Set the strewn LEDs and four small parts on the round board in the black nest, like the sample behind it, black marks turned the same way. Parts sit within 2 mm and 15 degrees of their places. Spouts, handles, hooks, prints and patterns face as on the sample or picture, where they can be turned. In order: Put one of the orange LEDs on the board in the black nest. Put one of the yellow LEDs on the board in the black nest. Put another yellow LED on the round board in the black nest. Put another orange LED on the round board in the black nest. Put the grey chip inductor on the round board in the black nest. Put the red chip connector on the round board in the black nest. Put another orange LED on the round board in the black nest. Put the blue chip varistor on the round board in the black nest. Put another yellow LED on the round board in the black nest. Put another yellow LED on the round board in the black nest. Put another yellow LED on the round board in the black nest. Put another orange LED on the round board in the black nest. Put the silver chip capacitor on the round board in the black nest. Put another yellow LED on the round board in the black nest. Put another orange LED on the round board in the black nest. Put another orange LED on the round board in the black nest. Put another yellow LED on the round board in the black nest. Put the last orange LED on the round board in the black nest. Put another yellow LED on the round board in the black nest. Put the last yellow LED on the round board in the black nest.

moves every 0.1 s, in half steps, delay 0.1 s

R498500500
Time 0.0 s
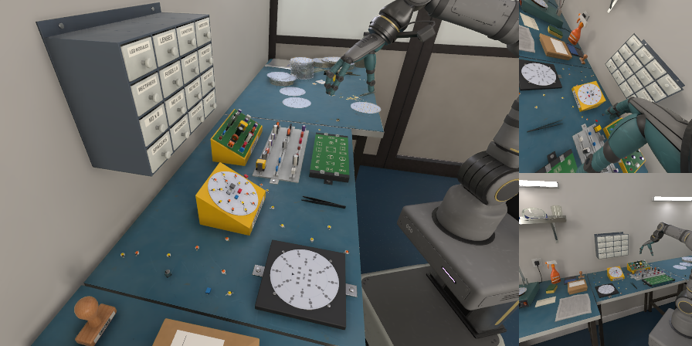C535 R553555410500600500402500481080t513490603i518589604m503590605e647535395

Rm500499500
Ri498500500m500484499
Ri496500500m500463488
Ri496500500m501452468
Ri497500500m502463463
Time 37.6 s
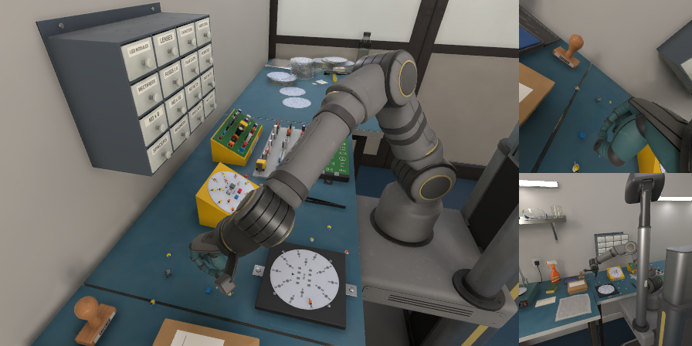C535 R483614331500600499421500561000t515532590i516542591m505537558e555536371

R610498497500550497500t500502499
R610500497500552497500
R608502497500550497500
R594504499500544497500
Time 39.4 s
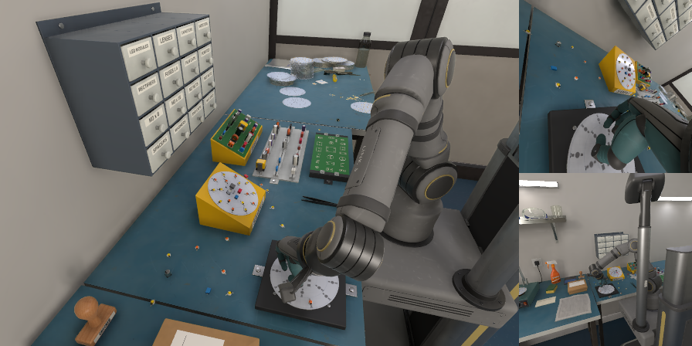C535 R515616332500600500461500592010t514523591i514555592m505537561e564532368

hold
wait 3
R491498504500494500500
R479498508500488500500
R461496512500478500500
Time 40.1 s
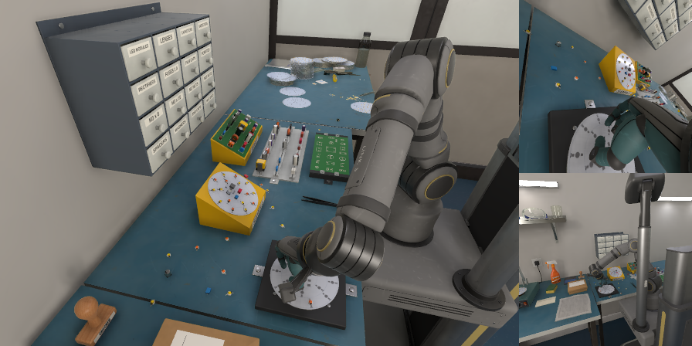C535 R514616332500600500460500591011t515522590i514557592m505536562e564532368

R448494514500470500500
R435492517500462500500
R426492521500456500500
R420492523500452500500e494500525
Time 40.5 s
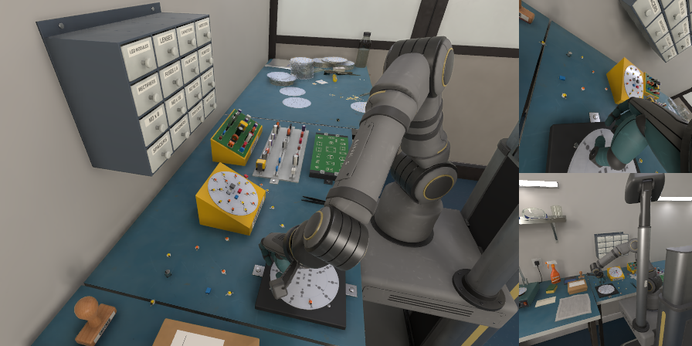C535 R506615334500600500444500583011t515522590i514557592m505536562e564532370

R418494524500452500500
R418496524500452500500
R418498521498452501500
R418500521498450501500
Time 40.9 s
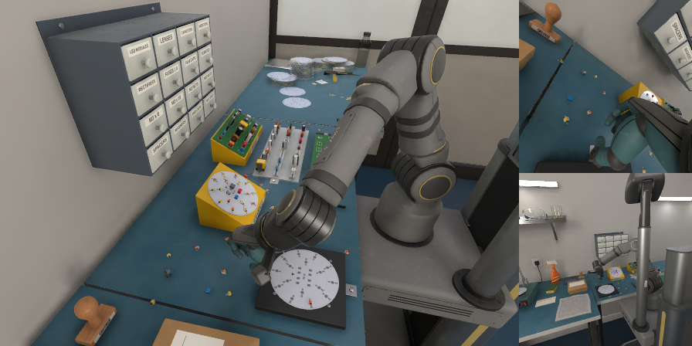C535 R492615338501600500424501564011t515522590i514557592m505536562e562532374

R418500521498450501500
R418502524500452500500
R418504524500452500500
R418506524498452501500
